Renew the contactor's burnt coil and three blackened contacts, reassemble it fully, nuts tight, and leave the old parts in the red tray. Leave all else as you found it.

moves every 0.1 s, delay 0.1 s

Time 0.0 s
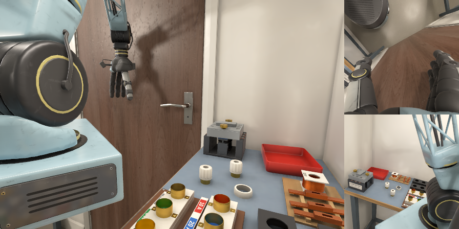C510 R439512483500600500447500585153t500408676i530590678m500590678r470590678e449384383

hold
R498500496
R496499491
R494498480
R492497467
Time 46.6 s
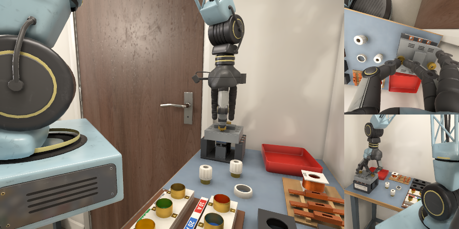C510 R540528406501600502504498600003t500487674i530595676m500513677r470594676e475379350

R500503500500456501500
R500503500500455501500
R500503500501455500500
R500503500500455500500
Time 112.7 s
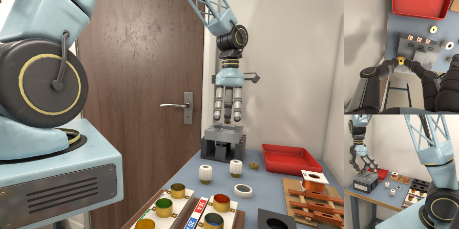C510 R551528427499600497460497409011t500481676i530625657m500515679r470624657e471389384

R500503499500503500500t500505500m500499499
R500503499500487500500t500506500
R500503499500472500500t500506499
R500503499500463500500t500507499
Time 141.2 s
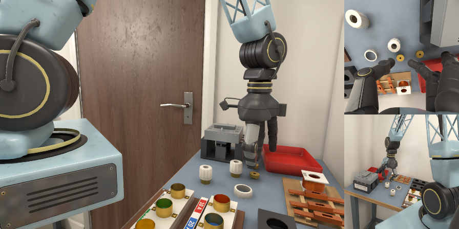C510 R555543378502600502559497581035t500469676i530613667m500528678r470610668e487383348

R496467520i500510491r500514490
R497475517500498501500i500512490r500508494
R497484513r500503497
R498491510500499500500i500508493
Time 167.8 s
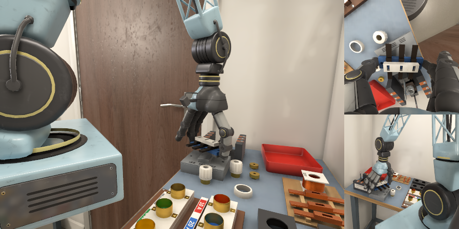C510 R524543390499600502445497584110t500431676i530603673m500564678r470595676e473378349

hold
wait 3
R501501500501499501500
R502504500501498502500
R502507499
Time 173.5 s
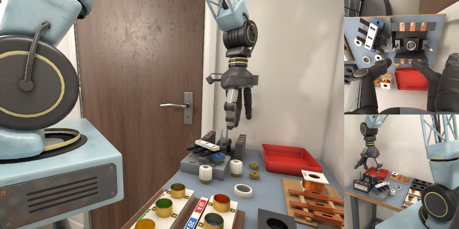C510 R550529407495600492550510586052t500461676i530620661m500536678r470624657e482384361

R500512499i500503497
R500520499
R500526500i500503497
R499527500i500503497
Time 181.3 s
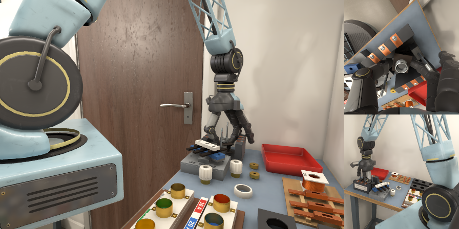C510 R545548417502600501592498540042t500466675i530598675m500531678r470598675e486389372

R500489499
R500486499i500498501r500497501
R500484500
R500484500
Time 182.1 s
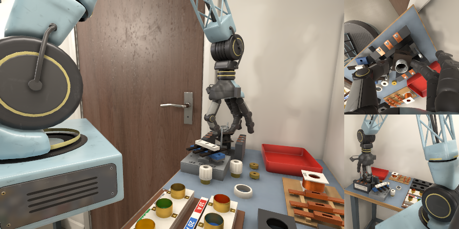C510 R545535416502600501591498540042t500466676i530595676m500531678r470594676e479384366

R502481499
R502485499500498500500
R503488498500498500500
R504487497500497500500
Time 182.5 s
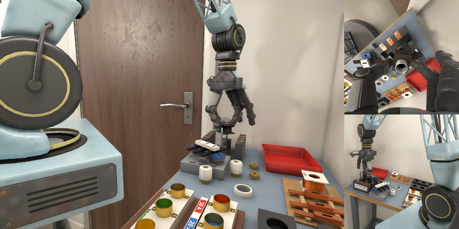C510 R546530416502600501590498543042t500466676i530595676m500531678r470594676e477382363

R504488497500497500500
R504491497500497500500
R506493496500495500500
R509494494500493500500
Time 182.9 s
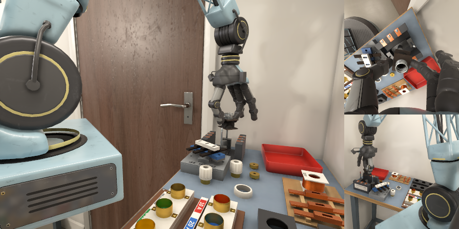C510 R549526414502600501587497549042t500466676i530595676m500531678r470594676e476382361

R509496494500494500500
R508499495500494500500
R512502493500491500500
R520505488500486500500
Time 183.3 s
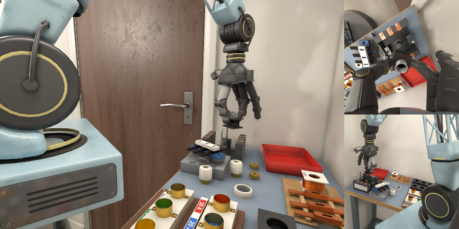C510 R554526411502600502580498560042t500466676i530595676m500531678r470594676e478382360

R529509484500480500500
R535513481500476500500
R537515480500474500500
R537516479500473500500
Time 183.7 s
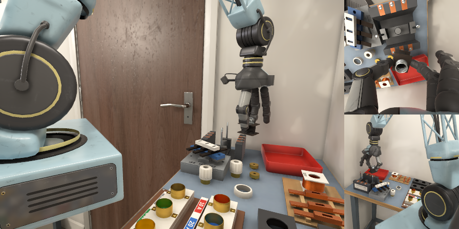C510 R568532403501600502554498584042t500466676i530595676m500531678r470594676e490386358

R537516480500473499500
R538515481500473499500
R537515482500474499500
R536514484500475500500
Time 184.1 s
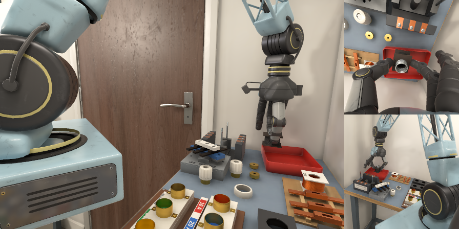C510 R582538396500600502522498598042t500466676i530595676m500531678r470594676e504393354

R531512487500479500500
R524509491500484499500
R515505494500489499500
R509502497500493499500
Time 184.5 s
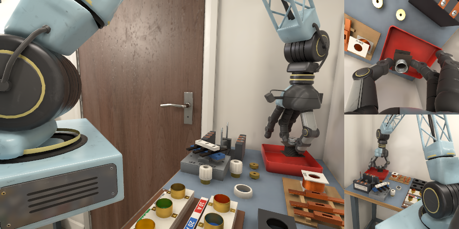C510 R593543392500600502496498600042t500466676i530595676m500531678r470594676e513399351

R505501498
hold
R500499500
hold
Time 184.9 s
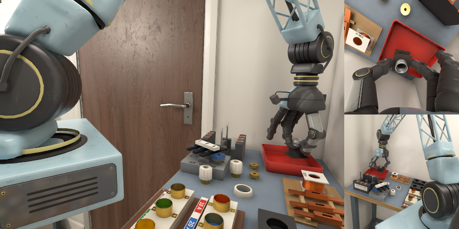C510 R594543391500600502494498600042t500466676i530595676m500531678r470594676e514400351

hold
hold
hold
hold
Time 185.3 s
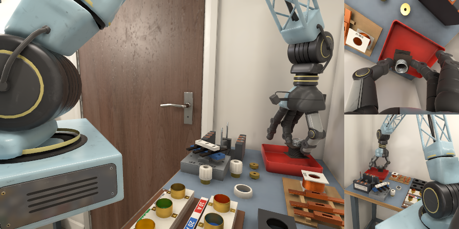C510 R594543391500600502494498600042t500466676i530595676m500531678r470594676e514399351

R500500500502500502500
R501501500503500503500
R502507499
R501512500501501501500
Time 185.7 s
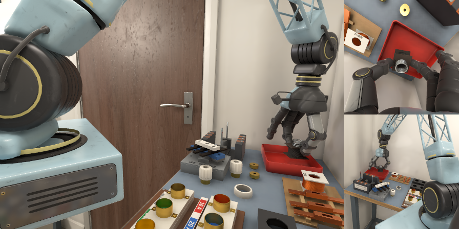C510 R595545391497600505494495600042t500466676i530595676m500531678r470594676e516401349

R500515500
R500516499
R500513500
R500508501
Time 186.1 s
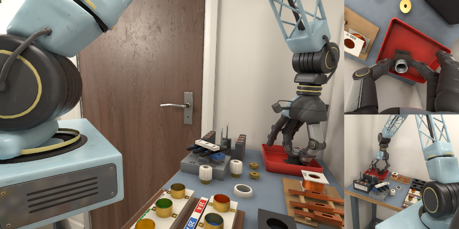C510 R595551391497600505495495600042t500466676i530595676m500531678r470594676e520404350

hold
hold
hold
hold
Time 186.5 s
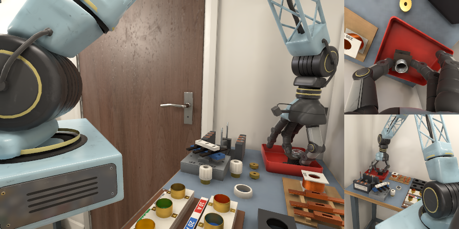C510 R595552391497600505495495600042t500466676i530595676m500531678r470594676e520404350

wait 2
R499500500t500503499m500495499
Rt500501500m500499500
Rt500499500m500501500
Rt500499500
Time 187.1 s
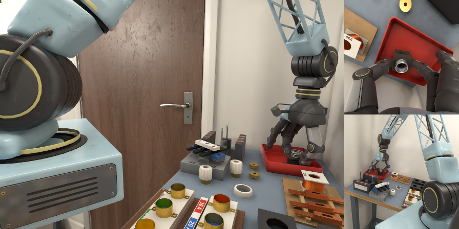C510 R595552391497600505495495600045t500465676i530595676m500533679r470594676e520404350

Rt500498500m500500499
Rm500501500
Rt500495500m500504500
Rt500496500m500504500
Rt500497500i500507497m500504500r500507497
Ri500517491m500502500r500516491
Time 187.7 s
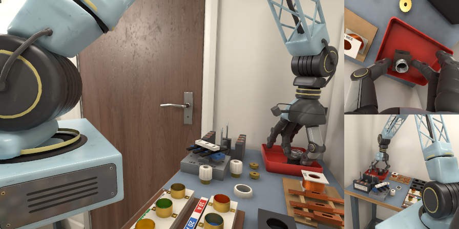C510 R595552391497600505495495600053t500461676i530596676m500537678r470596676e520404350

Ri500519489r500513493
Ri500515490r500512493
Ri500511492r500513492
Ri500509493r500512492
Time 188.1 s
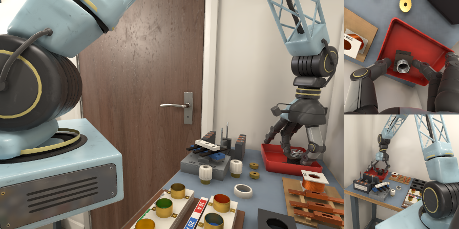C510 R595552391497600505495495600054t500461676i530616664m500538678r470612667e520404350

Ri500507494r500511491
R500497500i500505496r500507494
R500491500i500503497
R500484500
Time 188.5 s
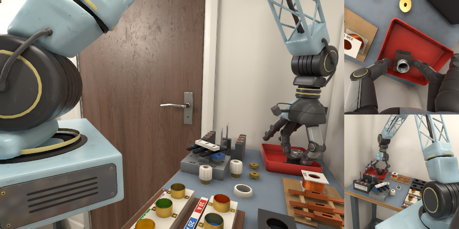C510 R595550391497600505495495600054t500461676i530624658m500538678r470624657e519404350

R500479499499499500500i500501499
R500479499
R499485498500499501500
R499491497500497500500
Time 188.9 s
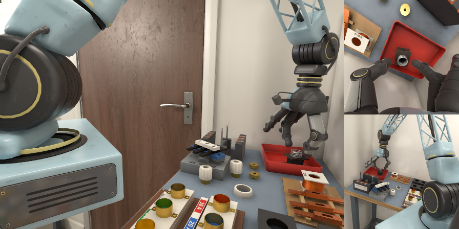C510 R595542391497600505493495600054t500461676i530625657m500538678r470624657e516400348

R498494495499495500500
R497496494499494500500
R497498492499493500500
R497498490498491500500
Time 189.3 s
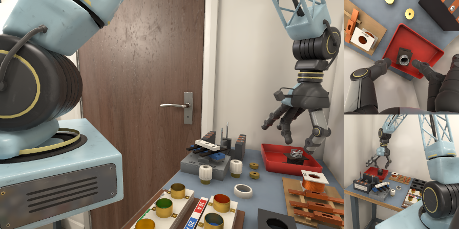C510 R593541388497600503483497598054t500461676i530625657m500538678r470624657e514399347

R496498489498489499500
R496499490499489499500
R497499491499491499500
R496500489498490499500
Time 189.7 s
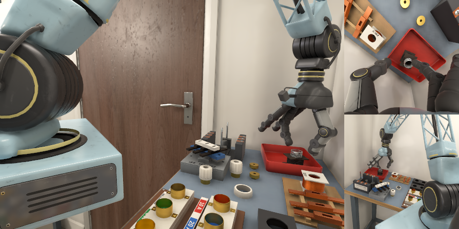C510 R592540384498600501470499595054t500461676i530625657m500538678r470624657e513397345

R493501484497484499500
R492502479497480499500
R493503480497480498500
R494503484498484498500
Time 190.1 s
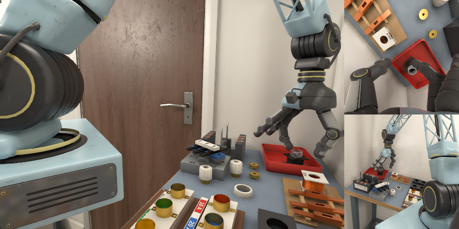C510 R589541376500600496446503584054t500461676i530625657m500538678r470624657e510395341

R495502490499489499500
R496502490499491499500
R496502488499489499500
R494503485498485498500
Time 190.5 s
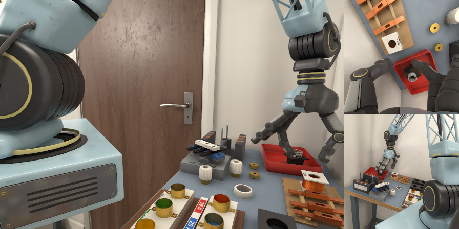C510 R587542371503600495432506573054t500461676i530625657m500538678r470624657e508394338

R494504481498482497500
R494503482498483497500
R496502486499487498500
R498502490500491499500
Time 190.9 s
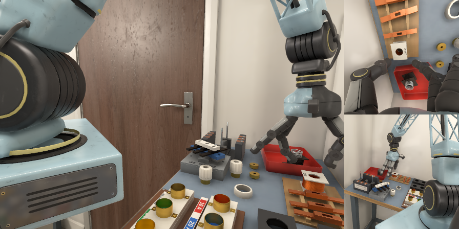C510 R585544364508599494417510555054t500461676i530625657m500538678r470624657e506392334

R499503490500492499500
R499504490499492499500
R499505493499494499500
R500504496500496499500
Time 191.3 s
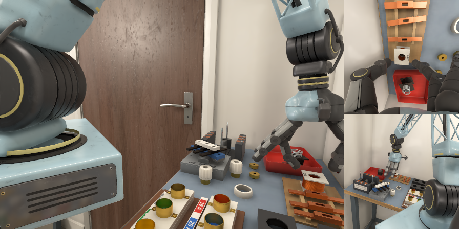C510 R585546360511599495411512545054t500461676i530625657m500538678r470624657e505392332

R500502497
hold
hold
hold
hold
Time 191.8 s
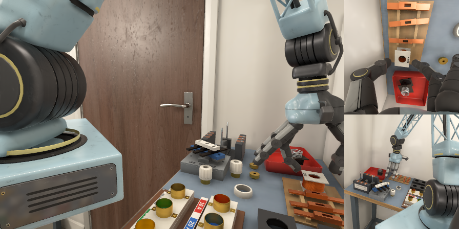C510 R585546360511599495411513544054t500460676i530625657m500538678r470624657e505391332

Rt500499501
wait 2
R501504500500501501500t500499500
R501508500
R501512500
R501514499
R501512499
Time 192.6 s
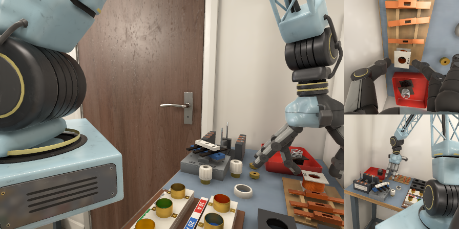C510 R585550360511599494411513544054t500460676i530625657m500538678r470624657e508393333

R502508500
Rt500499499
hold
hold
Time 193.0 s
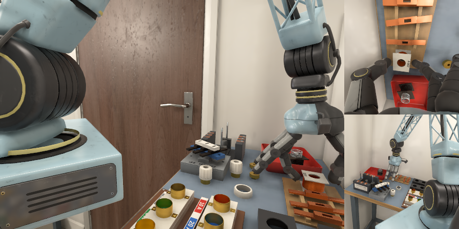C510 R585552360512599494411513545054t500461676i530625657m500538678r470624657e509394333

Rt500501500m500498500
Rt500504500m500494500
hold
Rt500504500m500494499
Rt500504500m500494500
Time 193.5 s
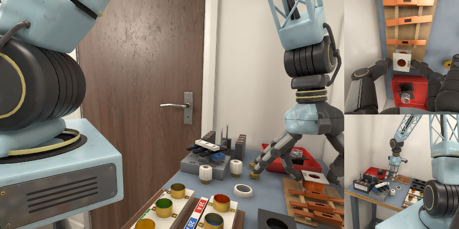C510 R585552360512599494411513545045t500465676i530625657m500533678r470624657e509394333

Rt500501500m500499500
Rt500502500i500499501m500495499r500499501
Rt500505499i500494505m500491497r500496503
Rt500507498i500493506m500487496r500493506
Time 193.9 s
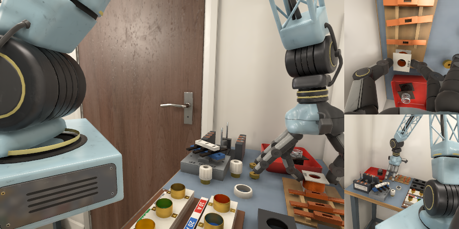C510 R585552360511599494411512545042t500466676i530622659m500531678r470622660e509394333

Ri500493506m500488497r500493506
Rt500508498i500492506m500488497r500492506
Ri500492506r500492506
Ri500492506r500492506
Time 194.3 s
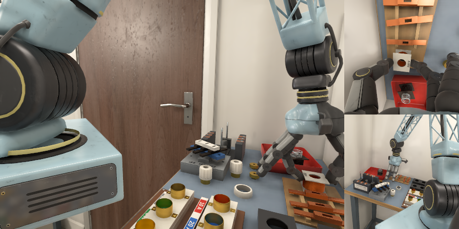C510 R585552360511599494411512545041t500467675i530614666m500531678r470613666e510394333

Ri500492505r500492505
R500499500i500492505r500493504
R500498500
R500494500i500493504r500495503
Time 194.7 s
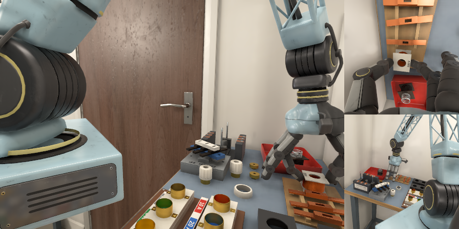C510 R585552360511599494411512545041t500467676i530605672m500531678r470605671e509394333

R500490500r500494503
R499485501500502500500
R498482503500503501500i500497501r500496502
R497485504500504501500r500496502
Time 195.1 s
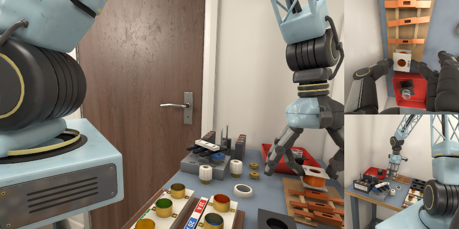C510 R585545361510599494413511547041t500467676i530599675m500531678r470599675e506392332

R496490505500507500500i500497501
R492490511500513500500i500496501
R487485519500521500500
R481481527500530500500
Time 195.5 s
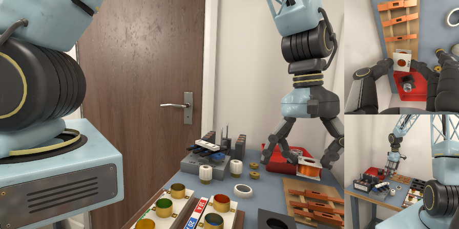C510 R581541365509599493423511563041t500467676i530594676m500531678r470596676e502389336

R478479532500536500500
R477481534500538500500
R478485534500538500500
R478489534500539501500
